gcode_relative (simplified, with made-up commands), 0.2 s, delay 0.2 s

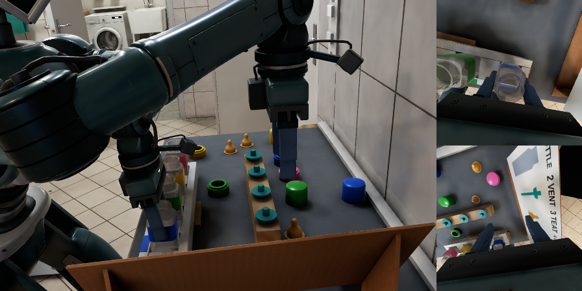R 510 -258 267, 0 0 -100, -1 -100 0, 67. L 301 -147 97, 14 0 -99, 0 -100 0, 51. Base. Camera 434 -766 509, -3 92 -39, 100 -1 -8

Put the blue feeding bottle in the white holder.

T2 G91 G1 X0.0 Y0.0 Z0.0 A0.0 B0.0 C0.0 S67.3
